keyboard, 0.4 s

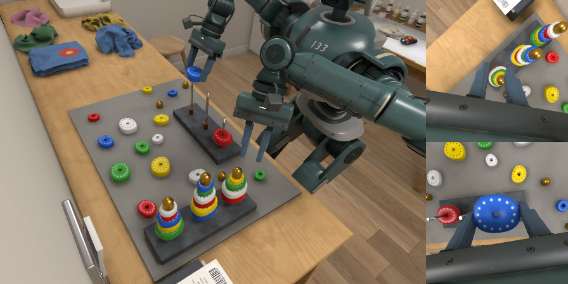R -24 484 822, -31 91 -26, -64 0 77, 66. L 111 445 437, -14 92 -38, -94 0 35, 25. Base. Camera 700, 4 69 72, 100 -6 0

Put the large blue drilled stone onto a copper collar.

R> d23 r3 s2 q5 x10
